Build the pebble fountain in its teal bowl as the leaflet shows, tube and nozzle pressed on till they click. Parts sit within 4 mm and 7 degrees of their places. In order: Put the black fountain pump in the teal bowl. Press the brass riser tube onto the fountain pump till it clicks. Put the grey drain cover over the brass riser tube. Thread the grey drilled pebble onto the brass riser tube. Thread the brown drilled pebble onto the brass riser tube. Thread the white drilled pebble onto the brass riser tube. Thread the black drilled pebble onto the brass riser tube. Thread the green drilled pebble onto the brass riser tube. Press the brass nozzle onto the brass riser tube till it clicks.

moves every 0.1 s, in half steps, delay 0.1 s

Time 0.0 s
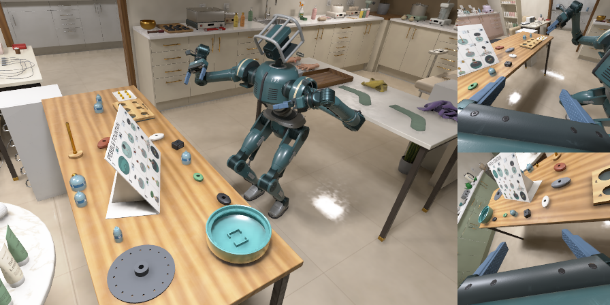C533 R457649652480560422425541551110e461674742 L565640568418539542552521583110e661661580

hold
R500496500 L500496500
R500488500e500486500 L500488500e500486500
R500474500e502474501 L500474500e500474500
R500460500e502460501 L500462500e500462500
R500452500e500452500 L500452500e500452500
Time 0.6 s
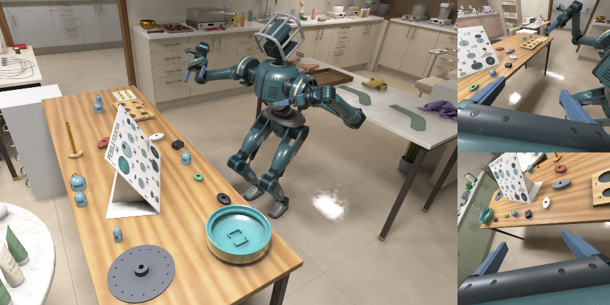C533 R457645652480560422425542551110e461671742 L565635568418539542552521583110e661658580

R500444500e496446495 L500444500e501442498
R500448500e496452495 L500446500e501448498
R500458500e499460497 L500456500e500458500
R500460500e500460500 L498460499e500460500
R500460500e500460500 L498460499e500460500
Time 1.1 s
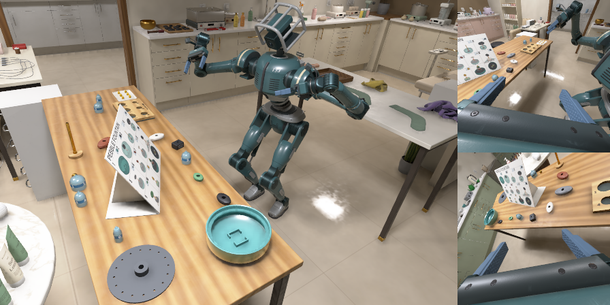C533 R457631652480560422425541551110e460656741 L565621568418539542553521583110e661643580

R500460500e500460500 L500458500e500460500
R500460500e500460500 L500460500e500460500
R500462500e502462501 L500462500e500462500
R500458500e500458500 L500458500e500458500
R500456500e500456500 L500458500e500456500
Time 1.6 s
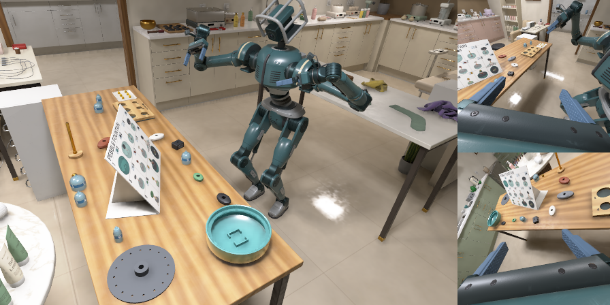C533 R457621652480560422425541551110e460648741 L565612568418539542552521583110e661634579

R500458500e501456503 L500458500e500456500
R500460500e501458503 L500460500e500458500
R500466500e502462504 L500464500e500464500
R500476500e503472507 L500476500e499474502
R500488500e503486507 L500490500
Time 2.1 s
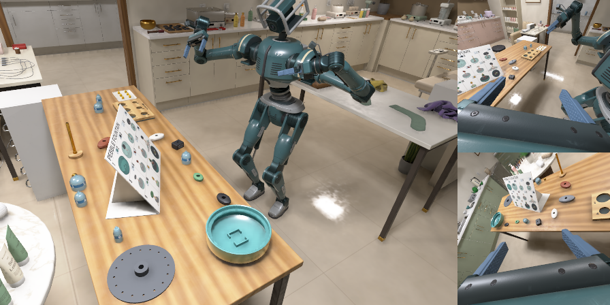C533 R457611652480560423425541551110e461637741 L565601568418539542552521583110e661623580

hold
hold
L500498500
hold
hold
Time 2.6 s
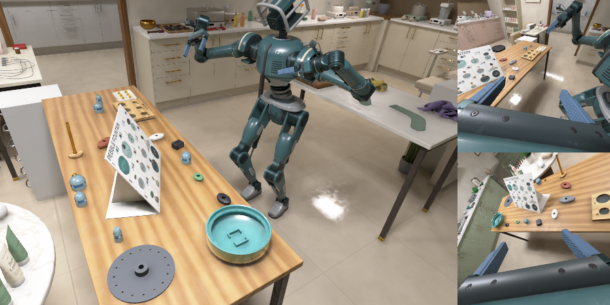C533 R457610652480560422425541551110e461635742 L565601568418539542553521583110e661622580

R498498499
R495494497496504499500
R488490492493508500500
R482482491487512501500
R477474487482516502500e501496506
R472468484477518502500e501494510
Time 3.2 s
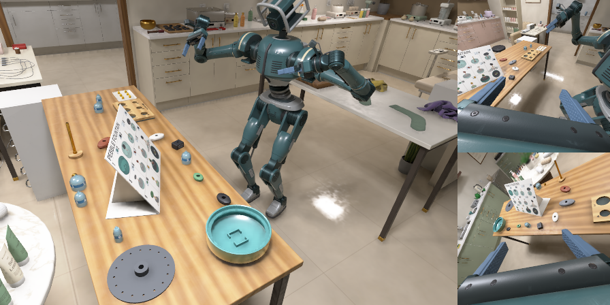C533 R454607650475554420428545553110e461635742 L565601568418539542553521583110e661622580

R468460484472520503500e502496508
R465450484467522502500e501498503
R464442486462524504500e501496506
R464432489457522508500e502496508
R469422492452518511500e502496511
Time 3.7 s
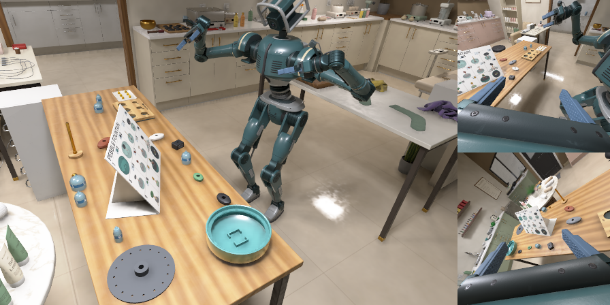C533 R446596646459533415437557552110e461634743 L565601568418539542552521583110e661622580

R476416496451514513500e502496511
R488410500447510515500e502496508
R502406504446504520500e502496511
R519406508447496523500e503496514
R538408508451488528500e502494511
